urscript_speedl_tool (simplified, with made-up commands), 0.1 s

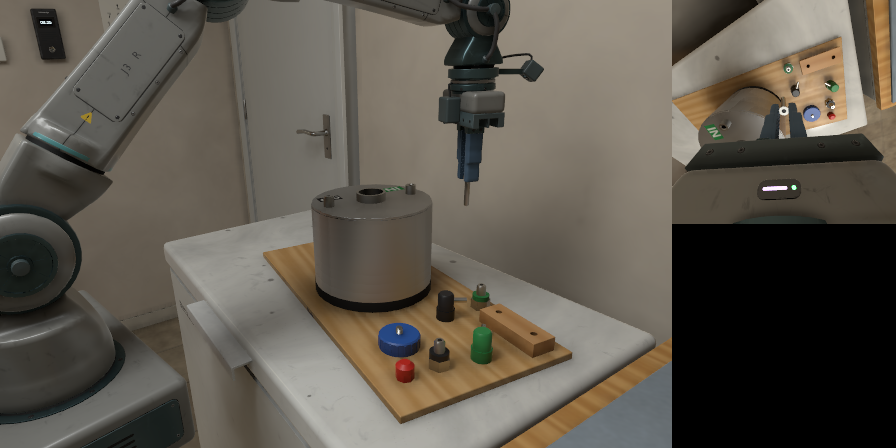R 194 176 720, 0 100 -1, 18 0 -98, 13. Camera 416, -1 33 94, 100 4 0

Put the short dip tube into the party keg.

speedl(in_tool([-0.056, -0.153, -0.168, 0.00, 0.00, 0.00]), a=5)
rq_move(255)
